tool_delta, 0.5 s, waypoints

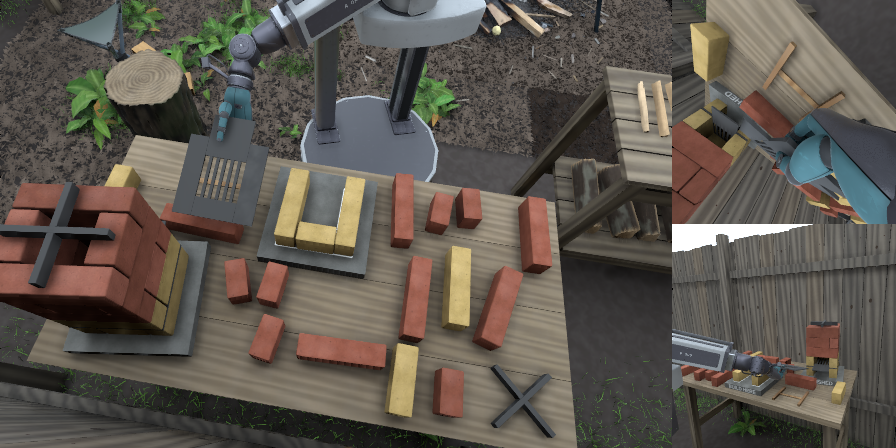R -250 800 621, -15 -15 -98, -7 99 -14, 5, tips 17 50 118, 20 70 124, 4 70 125, -12 67 121, -27 60 108. Base. Camera 990, 4 90 44, 100 -4 0

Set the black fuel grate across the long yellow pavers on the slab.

R499496502507501502495t502520487i499472492m500482494r500492498l500497500 B545637502
